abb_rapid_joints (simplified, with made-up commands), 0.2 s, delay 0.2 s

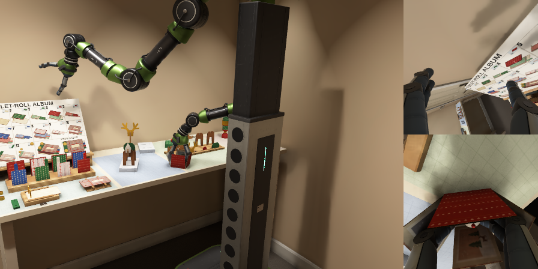R joints -44 -7 81 3 -37 -166, 326 57 27, -17 12 -98, -84 -53 8, 27, tips 0 -23 145, 12 22 146, -12 21 147. L joints 29 37 86 0 -105 0, 709 565 450, 74 40 -54, -47 -26 -84, 126, tips 0 75 145, 12 -74 147, -12 -74 147. Torso joints 818. Base. Camera -943 1130 641, 69 -67 -27, -69 -73 4
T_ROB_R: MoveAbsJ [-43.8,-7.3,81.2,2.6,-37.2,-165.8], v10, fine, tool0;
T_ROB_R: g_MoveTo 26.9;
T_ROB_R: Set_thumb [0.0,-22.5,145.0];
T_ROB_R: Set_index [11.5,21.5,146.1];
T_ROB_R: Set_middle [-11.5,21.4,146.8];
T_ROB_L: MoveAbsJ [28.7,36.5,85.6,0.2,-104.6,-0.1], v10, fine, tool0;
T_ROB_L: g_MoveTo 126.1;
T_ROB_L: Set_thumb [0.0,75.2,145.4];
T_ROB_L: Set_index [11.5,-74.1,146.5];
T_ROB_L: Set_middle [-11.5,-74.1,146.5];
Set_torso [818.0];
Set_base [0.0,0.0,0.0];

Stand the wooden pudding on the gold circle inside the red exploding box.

T_ROB_R: MoveAbsJ [-44.0,-7.0,79.6,2.4,-36.0,-165.6], v40, fine, tool0;
T_ROB_R: g_MoveTo 12.3;
T_ROB_R: Set_thumb [0.0,-16.6,143.5];
T_ROB_R: Set_index [11.5,16.4,144.7];
T_ROB_R: Set_middle [-11.5,15.6,145.3];
Set_base [0.0,0.1,0.0];
